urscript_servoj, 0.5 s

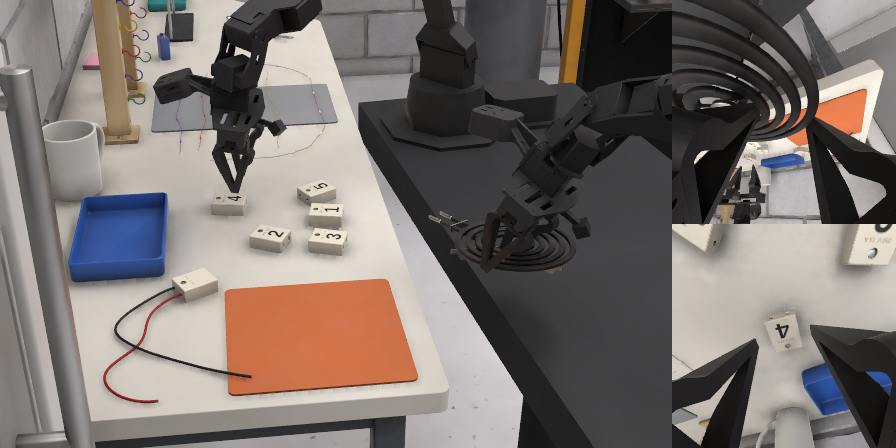R joints 35 22 89 -6 65 55, 449 -222 54, 11 -4 -99, 30 95 0, 50. L joints 80 0 119 -31 47 49, 204 107 85, 42 -22 -88, 72 67 18, 42. Camera 586 959 639, -20 -85 -49, -97 23 0
servoj([0.6093, 0.3855, 1.5594, -0.1039, 1.1287, 0.9587]) # right
rq_move(61) # right
servoj([1.3923, 0.0029, 2.0779, -0.5462, 0.8160, 0.8595]) # left
rq_move(94) # left

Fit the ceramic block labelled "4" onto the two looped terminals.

servoj([0.5785, 0.3923, 1.5471, -0.0937, 1.1302, 0.9149]) # right
rq_move(133) # left
